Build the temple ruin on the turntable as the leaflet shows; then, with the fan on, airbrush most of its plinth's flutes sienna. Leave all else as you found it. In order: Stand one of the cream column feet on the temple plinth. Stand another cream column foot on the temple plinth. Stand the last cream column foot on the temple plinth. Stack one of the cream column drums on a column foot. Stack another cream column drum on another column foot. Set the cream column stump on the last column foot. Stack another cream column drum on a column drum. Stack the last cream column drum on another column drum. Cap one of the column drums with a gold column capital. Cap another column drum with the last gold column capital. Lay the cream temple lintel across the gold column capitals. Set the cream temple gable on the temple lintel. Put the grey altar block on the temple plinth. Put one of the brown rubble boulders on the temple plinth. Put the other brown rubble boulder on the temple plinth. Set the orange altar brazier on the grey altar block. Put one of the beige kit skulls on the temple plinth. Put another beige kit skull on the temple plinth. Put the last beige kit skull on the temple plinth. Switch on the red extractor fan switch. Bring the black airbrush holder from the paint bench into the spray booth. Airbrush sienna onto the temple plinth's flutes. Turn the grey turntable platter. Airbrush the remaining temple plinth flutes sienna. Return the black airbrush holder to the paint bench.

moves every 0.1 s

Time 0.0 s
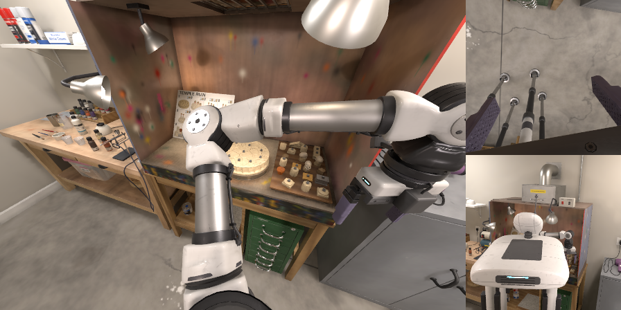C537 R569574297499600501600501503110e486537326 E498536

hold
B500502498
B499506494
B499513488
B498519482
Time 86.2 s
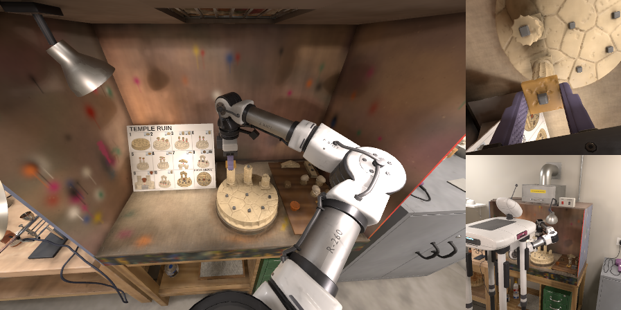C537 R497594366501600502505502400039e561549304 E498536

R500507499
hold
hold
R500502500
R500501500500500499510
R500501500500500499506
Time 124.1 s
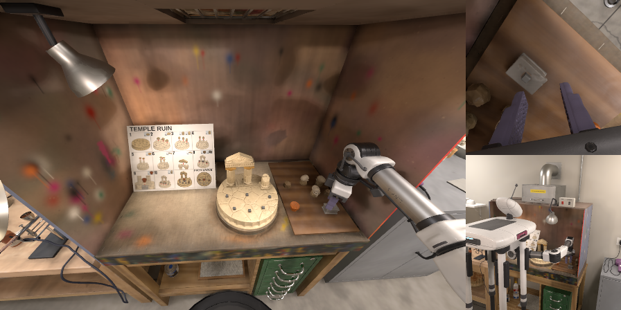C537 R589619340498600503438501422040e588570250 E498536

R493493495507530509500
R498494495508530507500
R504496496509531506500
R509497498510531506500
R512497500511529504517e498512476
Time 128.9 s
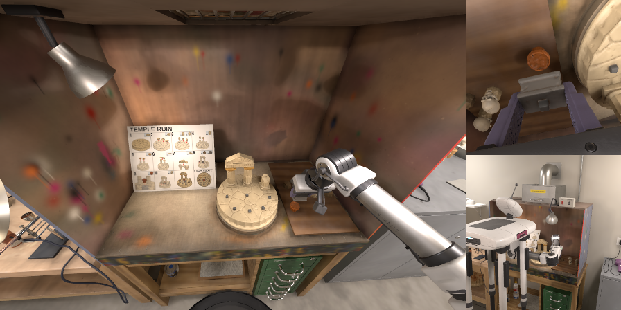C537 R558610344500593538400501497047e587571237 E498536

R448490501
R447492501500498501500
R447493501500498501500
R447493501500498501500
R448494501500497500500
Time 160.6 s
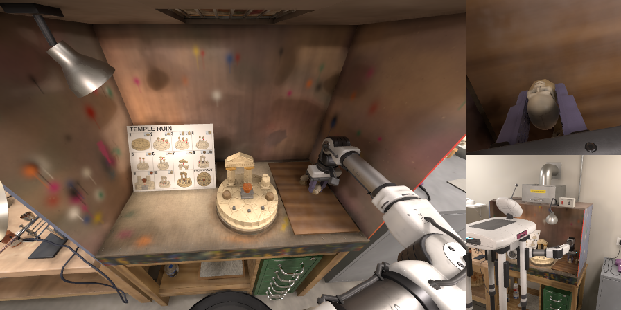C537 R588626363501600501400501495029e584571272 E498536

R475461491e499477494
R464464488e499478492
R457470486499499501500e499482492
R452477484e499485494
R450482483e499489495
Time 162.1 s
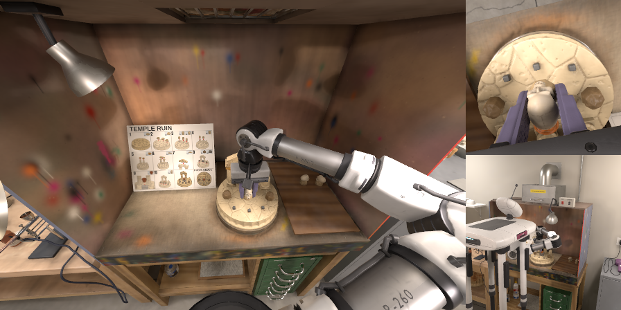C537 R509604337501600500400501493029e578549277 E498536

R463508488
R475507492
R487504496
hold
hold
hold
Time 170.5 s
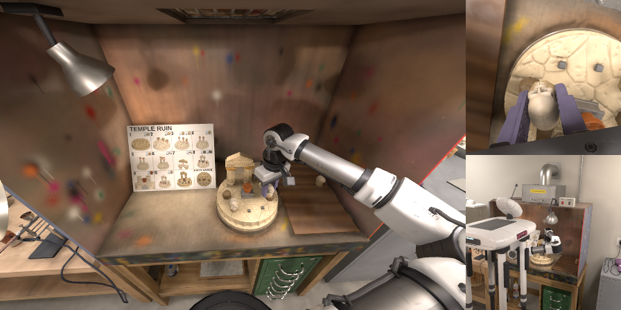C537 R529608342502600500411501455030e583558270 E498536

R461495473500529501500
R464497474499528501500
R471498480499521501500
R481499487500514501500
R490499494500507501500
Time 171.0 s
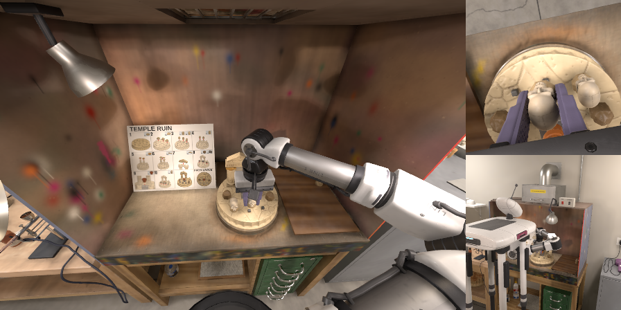C537 R514607331500600500400500493030e581551270 E498536

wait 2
R500500500500500500500
R500500500
R500501501
R500508504501499499500
R500516507502497499500
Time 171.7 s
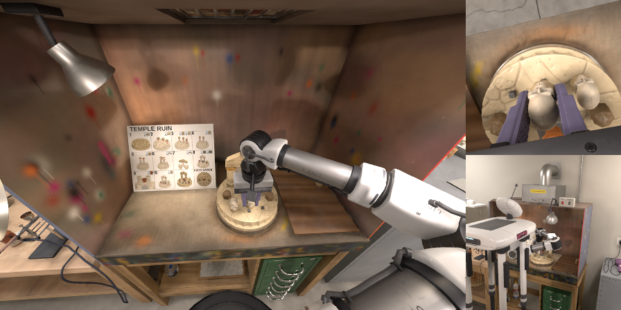C537 R514609332501600500400501492030e580551271 E498536

R500520507
R500520504501498500500
R500515501
R500510499
R500510499
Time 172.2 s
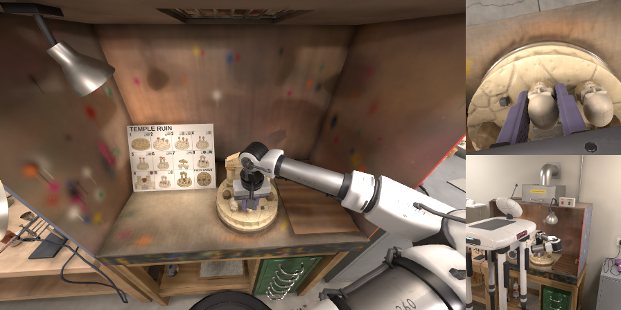C537 R514618334501600502401501490030e581555273 E498536

R500511500
R500507500
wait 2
R500502500
R500501500500500500510
R500501500500500500507
hold
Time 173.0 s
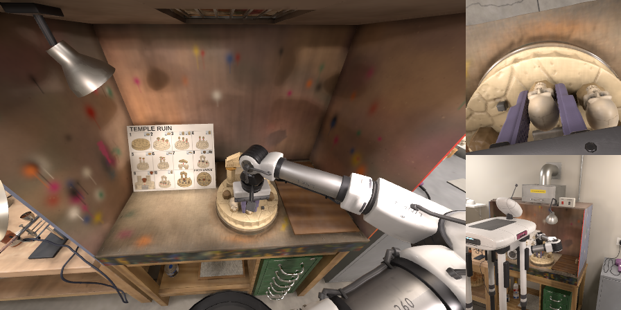C537 R514620334501600502401501490034e581556273 E498536

hold
R500497500
R500488500
R501477501500499500500
R503465501499496500500
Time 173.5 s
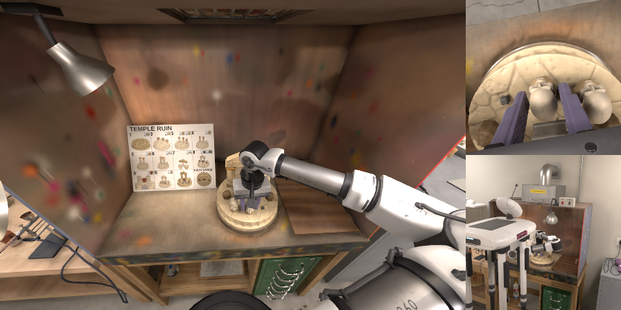C537 R514615334501600502401501489037e581554273 E498536

R507458503499491499500
R519464509498484499500
R532476516497478500514
R541489521497474500500
R546498523497473499500
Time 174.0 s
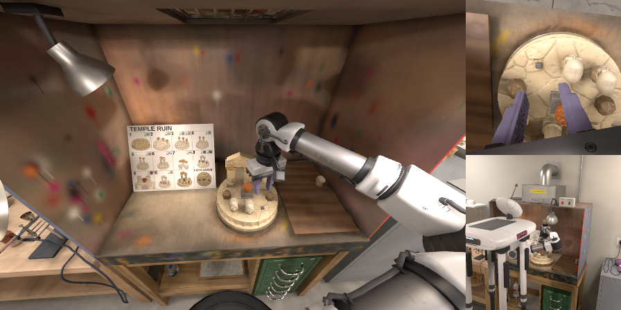C537 R526599340501600499409501458042e581552271 E498536

R548505523497473498500e502508501
R549509524497473497500e500500500
R549512524498473497500e500503503
R549513524498473497500
R549514525498473497500
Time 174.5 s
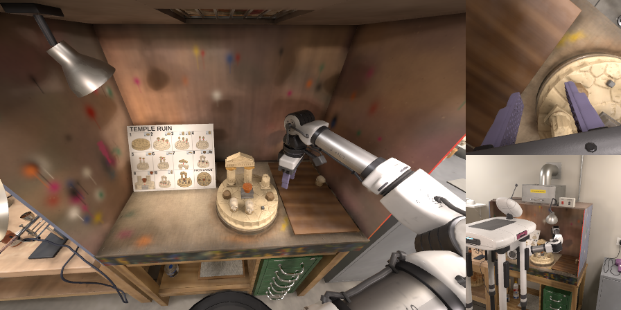C537 R553603353507600495442500419051e582557272 E498536

R548515525499472497500
R548516524500472496500
R548516524500473496500
R548515525500473496500
R548515526500473496500
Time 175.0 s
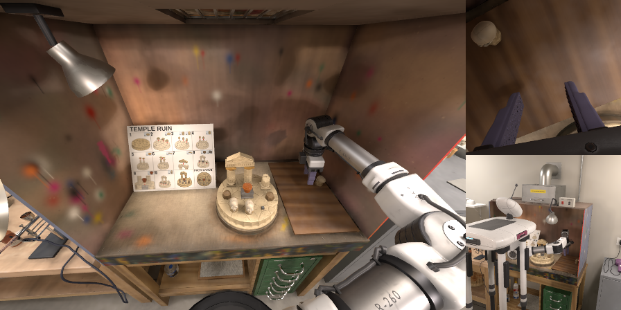C537 R579611366514599498490500401051e581562278 E498536

R547513526501473496500
R544512524501475496500
R534508519501480497500
R523504513501487497500
R512502507501493498500
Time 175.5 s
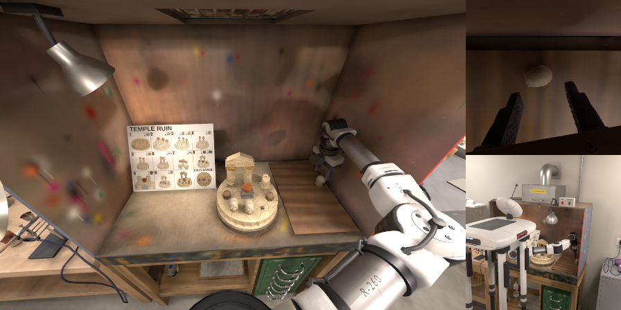C537 R599616376518598505528500404051e579566284 E498536

R504501502
hold
hold
R502507502501499500500
R504515504
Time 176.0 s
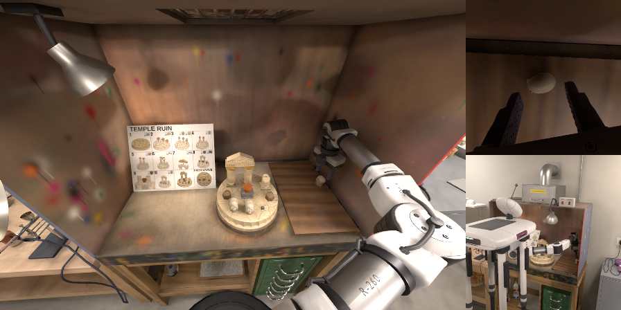C537 R601617377519598507532501405051e579567284 E498536

R504521504501499500500
R503523503501499499500
R501519501
R500513500
R500506500
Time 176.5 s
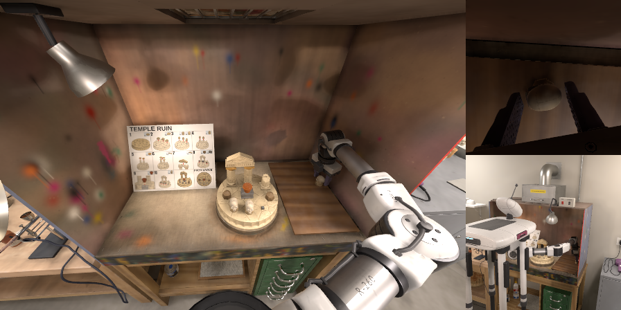C537 R602627378519598508533501406051e580572284 E498536

R500502500
hold
R500500500500499500460
R500500500500499500460
R500500500500500500460
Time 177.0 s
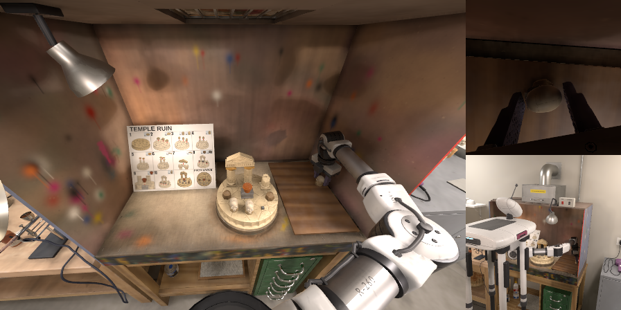C537 R602628378519598508534501406041e580572284 E498536

R500500500500501500460
R500500500500500500490
R500500500500500500490
R500500500500500500490
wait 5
R500493500500502500500
R499486499500505500500
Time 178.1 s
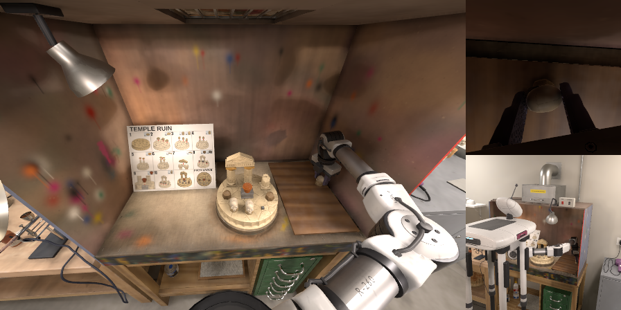C537 R602627378519598508532501405040e580571284 E498536

R494481496500514500500
R489479492500523500500
R484480489500528500500
R480483487500531500500
R477486485499533500500
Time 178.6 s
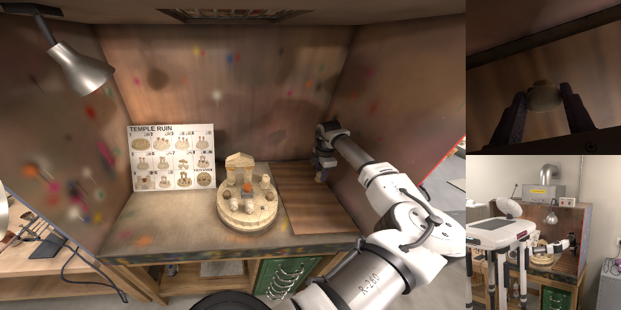C537 R595616374521598500490502400040e579565284 E498536

R475487484499533500500e499495500
R474489484499533500500e499494498
R473490484500533500500e498484497
R473491483500533500500e498482496
R473492483500533500500e499488496
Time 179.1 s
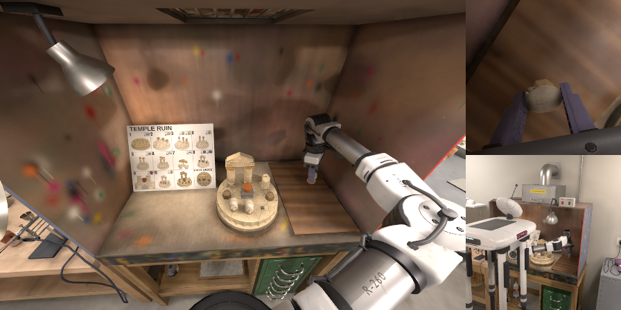C537 R581610365517598487434502425040e578558283 E498536

R473493483499533501500
R472493484500533501500
R472493484500533500500
R472494484500533500500
R472495485500533501500
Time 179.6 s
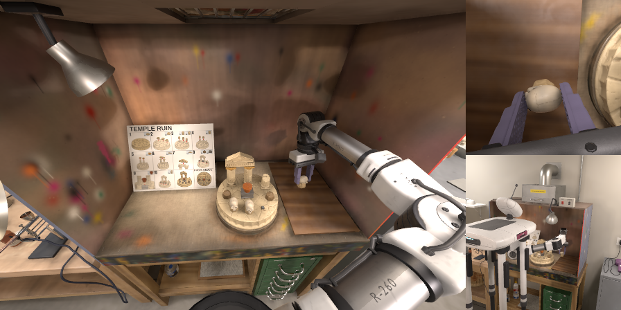C537 R566607356506598480403501478040e579555279 E498536

R471495485500533501500
R471495485499533500500
R472495485499533500500
R471495485500533501500
R472495485500533501500e504497485
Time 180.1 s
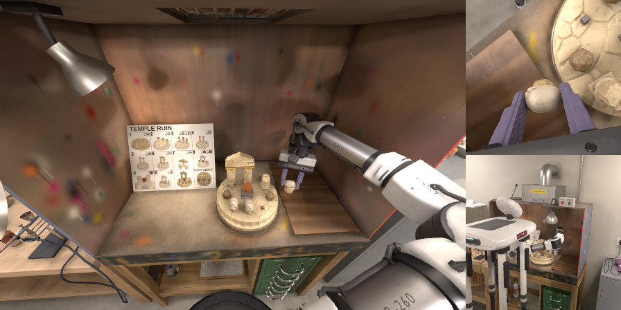C537 R550604348493598481408501539040e580550273 E498536

R472496486500533500500e504498485
R472497486500533500500e502492484
R472497486500533500500e501490483
R472497486500532500500e501493484
R473497487500532501500e503502486
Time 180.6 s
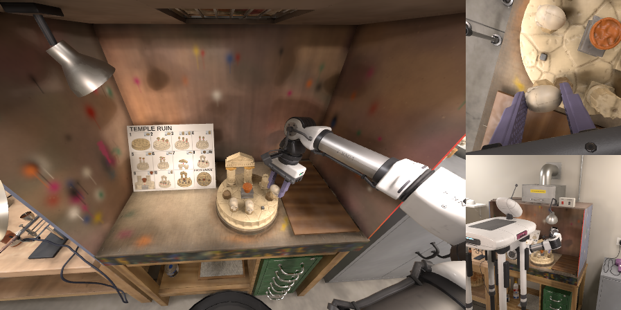C537 R534603340483598489448500585040e581547264 E498536

R475498488500530501500e504504487
R480499490500523500500e503502490
R487499493500516500500e500496493
R493499497500508501500
hold
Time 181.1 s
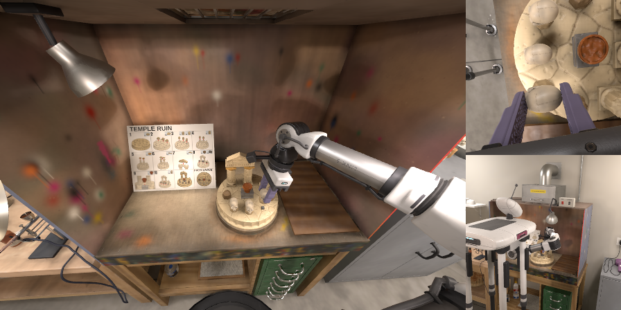C537 R525602335480598497483500599040e582547259 E498536

hold
hold
R503508501500502499500
R505517502500504499500
R504520502501503499500
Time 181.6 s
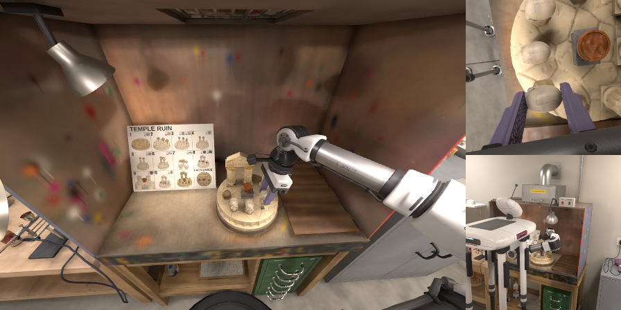C537 R526606336480598497486500599040e582548259 E498536

R503520501501502499500
R500515500
R499510500
R499510501
R500511500
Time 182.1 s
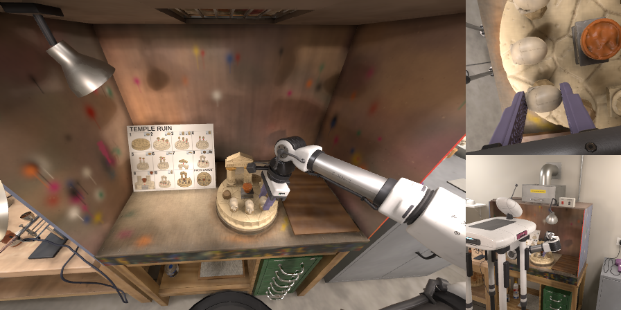C537 R526614336481598499488499599040e583551259 E498536

R500507500
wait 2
R500502500
R500501500500500500510
R500500500500500500507
hold
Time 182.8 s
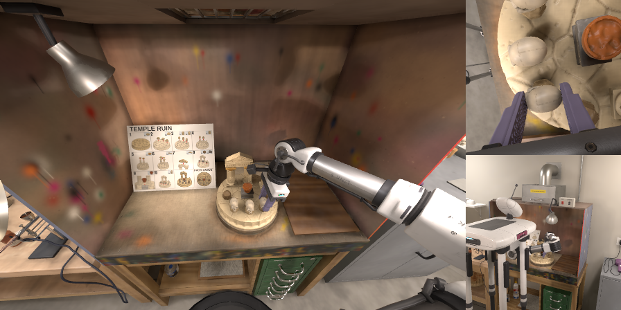C537 R526615336480598498488499599040e583551260 E498536

hold
hold
hold
R500499500
R500491500
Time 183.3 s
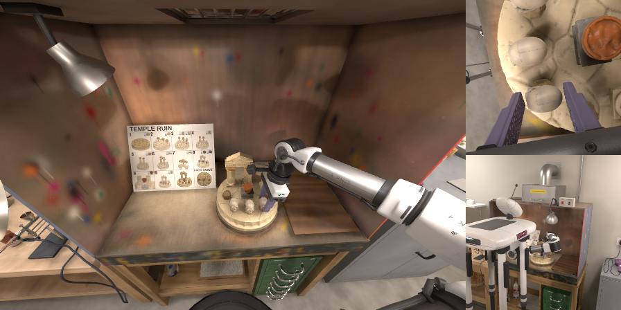C537 R526614336480598498488499599047e583551259 E498536

R500482500
R500472500
R500467500e499497499
R500472500e502507502
R500481500e501505503
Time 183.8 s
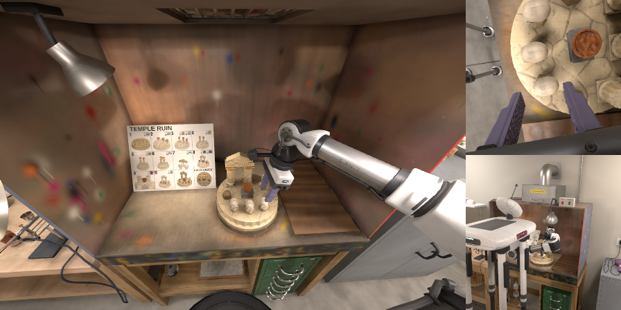C537 R526600336480598499488499599047e582549259 E498536

R500490501e500501502
hold
hold
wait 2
B499499500
B493497500
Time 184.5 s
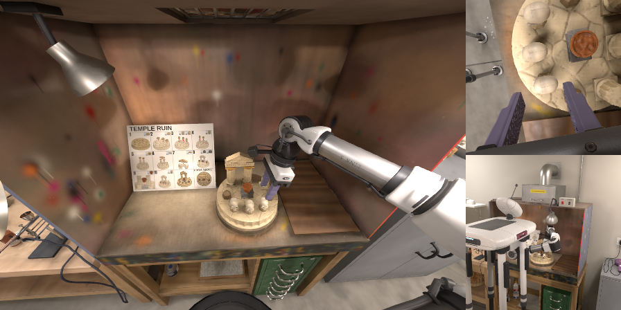C537 R526598336480598498488499599047e582549259 E498536

B483492500
B471486501
B460481501
B452478501
B447475501
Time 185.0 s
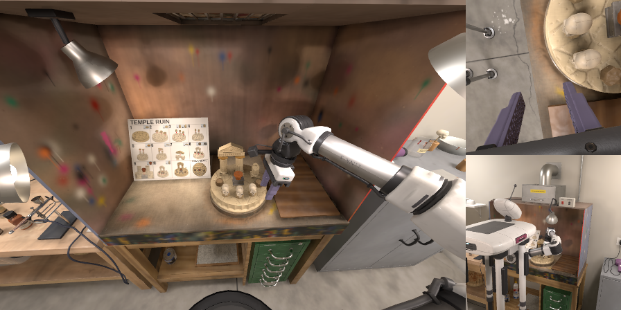C537 R526598336480598498488499599047e581549262 E498536

B445473501
B445473501
B448475501
B453478501
B461482501
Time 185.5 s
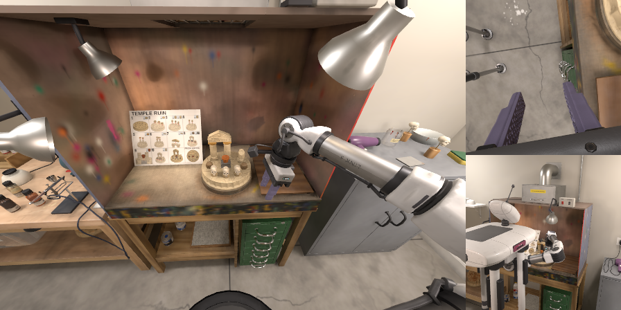C537 R526598337480598499488499599047e581549262 E498536

B472487501
B484492500
hold
hold
hold
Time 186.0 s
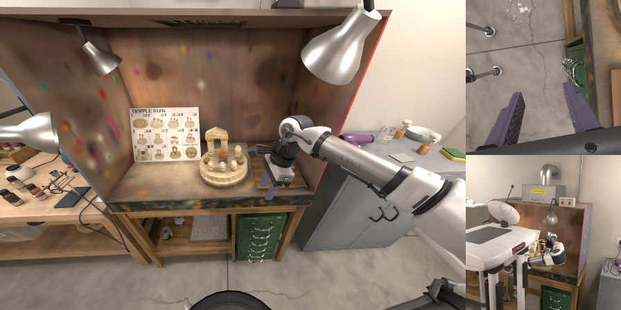C537 R526598336480598498488499599047e583549259 E498536

hold
hold
hold
hold
E501496
E503480
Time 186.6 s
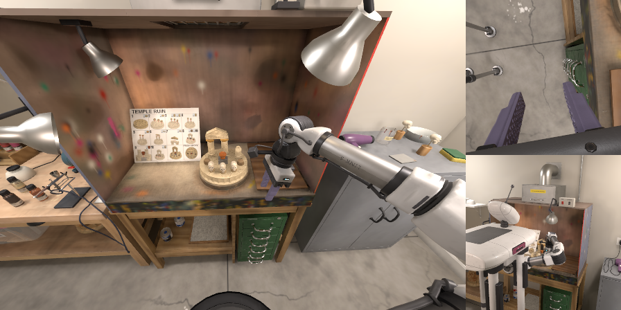C536 R526598336480598498488499599047e582549259 E498536

E507458
E509445
E508453
hold
hold
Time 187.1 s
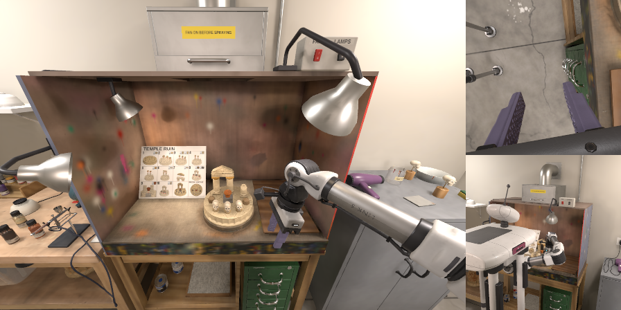C524 R530603333480598499492499600047e583554254 E500523

hold
hold
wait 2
R501498500500500501460
R505491502500503506460
R511481505500506512460
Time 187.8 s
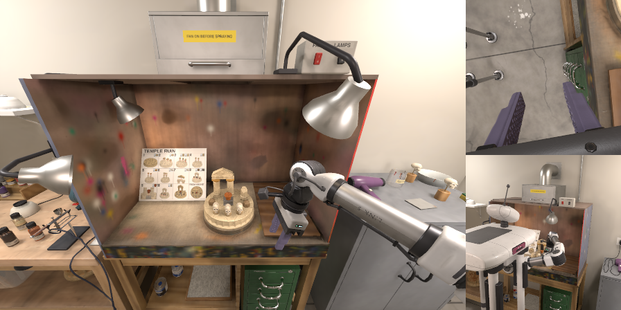C523 R532600334474597500495499600047e584555253 E500523

R518469508500509520500
R522459510500511526500
R525454511501513529467
R526452512501513529500
R527451513500513530500
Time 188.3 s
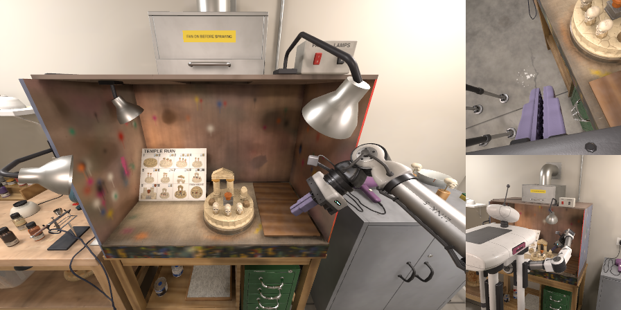C523 R545577339432573512517500598003e587565248 E500523

R526450513500513530500
R523448513500514530500
R521446512500514530500
R519444512503513527500
R516444511507512521500
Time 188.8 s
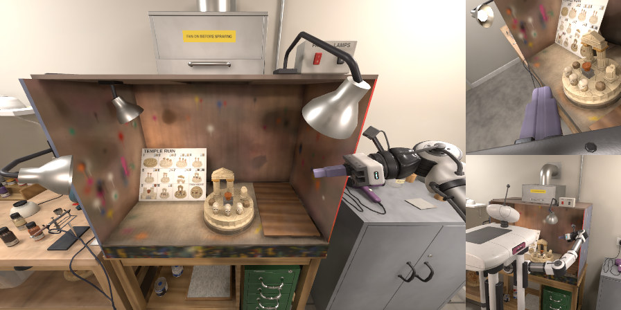C523 R557548345410529533538512592000e588571248 E500523

R513445511515510507500
R511445510523510493500
R507445510526510486500
R505444508527510485500
R502444508526510486500
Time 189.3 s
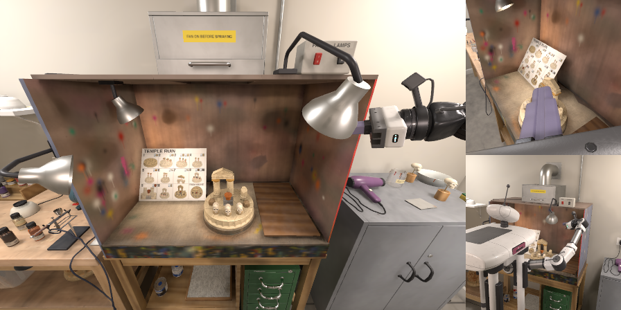C523 R561517350422522559551466579000e586562248 E500523

R500444507525510486500
R498443506525510486500
R498443506526510486500
R499444505525509487500
R499447505523509488500
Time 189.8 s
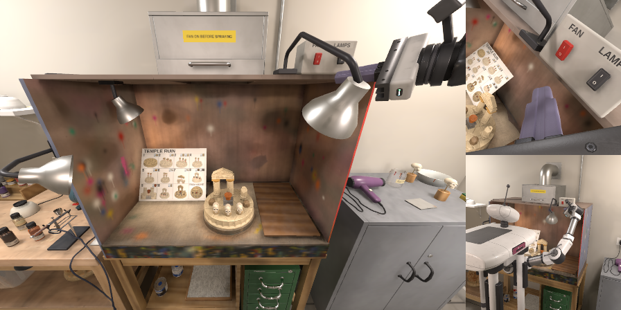C523 R561486353439508579546423544000e583551249 E500523

R499459504518507490500
R499472502512505493500
R500486501506503497500
hold
hold
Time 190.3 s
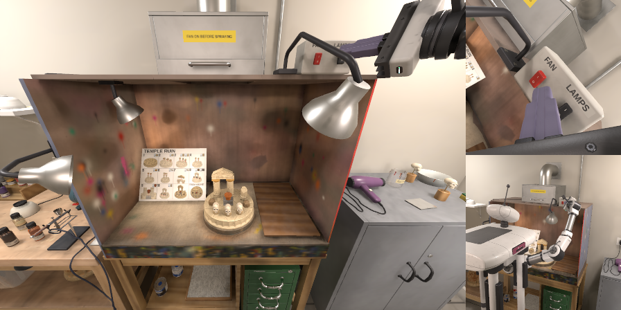C523 R560476354444501583541413528000e581547251 E500523

hold
hold
hold
R500500501
hold
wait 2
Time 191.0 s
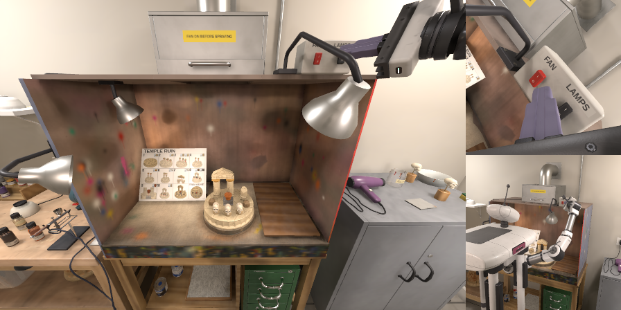C523 R560476354444501583541414528000e581547251 E500523

R490501502
R479501505
R476501507
R479500508
R487500510
